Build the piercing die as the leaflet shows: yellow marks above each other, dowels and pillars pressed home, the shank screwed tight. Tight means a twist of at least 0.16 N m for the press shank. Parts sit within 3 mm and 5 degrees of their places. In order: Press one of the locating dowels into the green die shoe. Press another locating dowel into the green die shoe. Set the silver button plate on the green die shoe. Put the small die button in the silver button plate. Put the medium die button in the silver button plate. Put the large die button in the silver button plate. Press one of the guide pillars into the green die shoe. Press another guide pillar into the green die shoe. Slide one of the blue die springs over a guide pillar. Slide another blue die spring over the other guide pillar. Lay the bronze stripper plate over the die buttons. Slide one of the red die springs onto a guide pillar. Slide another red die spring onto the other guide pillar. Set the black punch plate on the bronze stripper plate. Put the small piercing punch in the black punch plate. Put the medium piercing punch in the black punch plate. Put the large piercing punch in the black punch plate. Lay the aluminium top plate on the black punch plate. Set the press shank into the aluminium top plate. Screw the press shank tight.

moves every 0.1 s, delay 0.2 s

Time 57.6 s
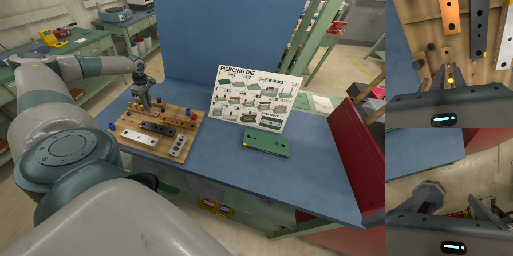C549 R617608252500600500574500433128e652577184 L435651417500600500466500406024e387558351 E542548

hold
hold
hold
hold
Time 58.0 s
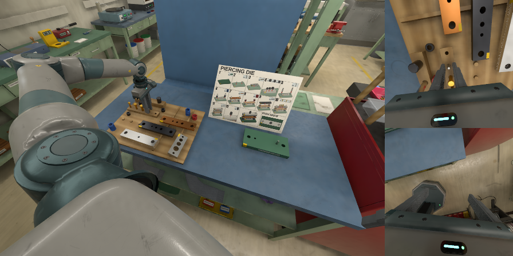C549 R617608252500600500574500433128e652577184 L435654417500600500466500406024e387558352 E542548

L500498498500500500476
hold
hold
hold
hold
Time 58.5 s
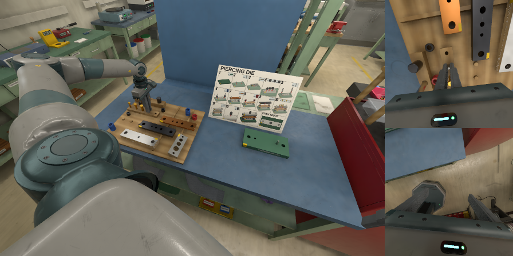C549 R617608252500600500574500433128e652577184 L435653417500600500466500406009e387558352 E542548

hold
L500491499
L501483499
L503469498
L508460496
L521458492
